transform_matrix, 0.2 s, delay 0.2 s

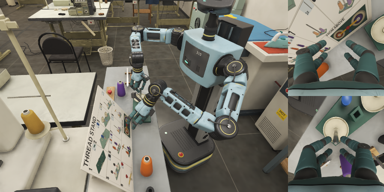R 404 -139 96, -1 0 -100, 91 41 0, 20, tips 18 -18 131, 19 18 131, -19 18 131, -19 -18 131. L 542 141 131, 47 -9 -88, -79 -49 -37, 46, tips 19 31 131, 19 -31 131, -19 -31 131, -19 31 131. Base. Camera 725 631 754, -32 -68 -66, -91 42 1
right matrix: -0.406 0.914 -0.007 0.404 0.914 0.406 0.005 -0.139 0.007 -0.005 -1.000 0.096; gripper: 0.020; thumb: 0.018 -0.018 0.131; index: 0.019 0.018 0.131; middle: -0.019 0.018 0.131; ring: -0.019 -0.018 0.131
left matrix: 0.398 -0.790 0.466 0.542 -0.866 -0.492 -0.095 0.141 0.304 -0.365 -0.880 0.131; gripper: 0.046; thumb: 0.019 0.031 0.131; index: 0.019 -0.031 0.131; middle: -0.019 -0.031 0.131; ring: -0.019 0.031 0.131
base: 0.000 0.000 0.000

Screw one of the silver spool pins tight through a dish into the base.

right matrix: -0.993 0.122 -0.004 0.415 0.122 0.993 0.002 -0.125 0.004 0.001 -1.000 0.097; index: 0.019 0.019 0.131; ring: -0.019 -0.017 0.131
left matrix: 0.398 -0.790 0.466 0.542 -0.866 -0.491 -0.094 0.141 0.303 -0.366 -0.880 0.131
